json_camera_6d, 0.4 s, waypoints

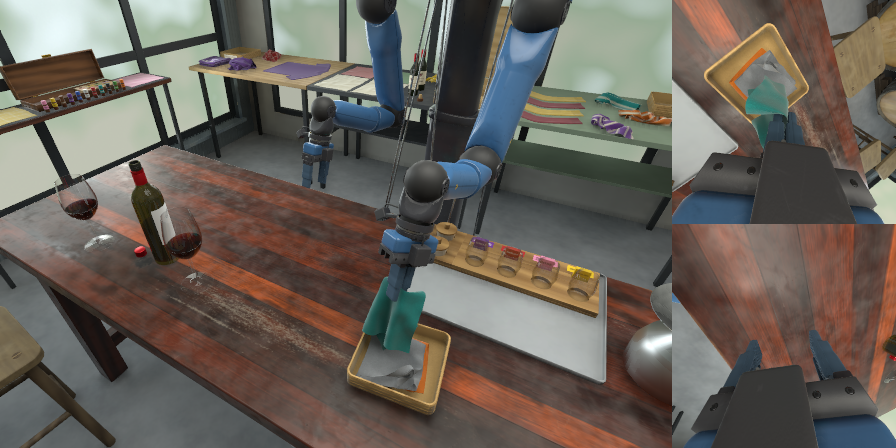R -68 -136 1195, -14 91 40, -58 25 -78, 70. L 117 133 730, -19 93 30, -90 -4 -43, 6. Base. Camera 724, -1 -81 -59
{"right": {"position": [-0.068, -0.136, 1.195], "rotation": [0.805, 0.341, -0.486, -0.577, 0.254, -0.776], "gripper": 0.070}, "left": {"position": [0.117, 0.133, 0.730], "rotation": [0.390, 0.352, -0.851, -0.902, -0.043, -0.431], "gripper": 0.006}, "base": [0.000, 0.000, 0.000]}

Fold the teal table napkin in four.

{"right": {"position": [-0.069, -0.136, 1.195], "rotation": [0.805, 0.341, -0.486, -0.577, 0.254, -0.776], "gripper": 0.070}, "left": {"position": [0.112, 0.124, 0.742], "rotation": [0.107, 0.359, -0.927, -0.976, -0.138, -0.166], "gripper": 0.007}, "base": [0.000, 0.000, 0.000]}
